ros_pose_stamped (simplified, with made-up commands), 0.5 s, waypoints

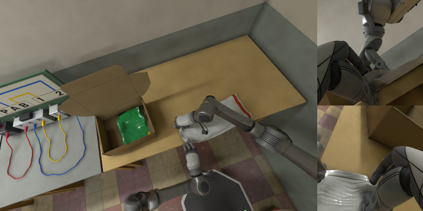R 563 103 823, 1 1 -100, 31 95 1, 7, tips 17 35 122, 18 70 123, 7 46 80, -11 43 71. L 471 98 834, 88 -4 -47, -47 2 -88, 0, tips 18 -41 122, 20 -56 124, 7 -49 68, -11 -47 60. Base. Camera 339 206 1693, 43 -1 -90, -28 -95 -12
right_pose: {position: {x: 0.5625, y: 0.1029, z: 0.8233}, orientation: {x: 0.159, y: 0.987, z: 0.007, w: 0.003}}
right_gripper: {position: 0.0072}
right_thumb: {thumb_x: 0.0171, thumb_y: 0.0348, thumb_z: 0.1216}
right_index: {index_x: 0.0179, index_y: 0.0698, index_z: 0.1233}
right_middle: {middle_x: 0.0071, middle_y: 0.0465, middle_z: 0.0800}
right_ring: {ring_x: -0.0106, ring_y: 0.0433, ring_z: 0.0714}
left_pose: {position: {x: 0.4708, y: 0.0976, z: 0.8340}, orientation: {x: -0.594, y: 0.618, z: -0.371, w: 0.357}}
left_gripper: {position: 0.0000}
left_thumb: {thumb_x: 0.0181, thumb_y: -0.0415, thumb_z: 0.1224}
left_index: {index_x: 0.0198, index_y: -0.0560, index_z: 0.1239}
left_middle: {middle_x: 0.0070, middle_y: -0.0487, middle_z: 0.0676}
left_ring: {ring_x: -0.0109, ring_y: -0.0469, ring_z: 0.0603}
base: {forward: 0.0000, left: 0.0000, turn_left: 0.000}

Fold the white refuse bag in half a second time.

right_pose: {position: {x: 0.5605, y: 0.0975, z: 0.8193}, orientation: {x: 0.159, y: 0.987, z: 0.003, w: 0.002}}
right_gripper: {position: 0.0006}
right_thumb: {thumb_x: 0.0178, thumb_y: 0.0421, thumb_z: 0.1226}
right_index: {index_x: 0.0187, index_y: 0.0632, index_z: 0.1239}
right_middle: {middle_x: 0.0070, middle_y: 0.0465, middle_z: 0.0801}
right_ring: {ring_x: -0.0106, ring_y: 0.0433, ring_z: 0.0717}
left_pose: {position: {x: 0.4711, y: 0.0976, z: 0.8339}, orientation: {x: -0.594, y: 0.618, z: -0.371, w: 0.357}}
left_thumb: {thumb_x: 0.0220, thumb_y: -0.0740, thumb_z: 0.1043}
left_index: {index_x: 0.0265, index_y: -0.0258, index_z: 0.0997}
left_middle: {middle_x: 0.0070, middle_y: -0.0484, middle_z: 0.0682}
left_ring: {ring_x: -0.0109, ring_y: -0.0462, ring_z: 0.0607}
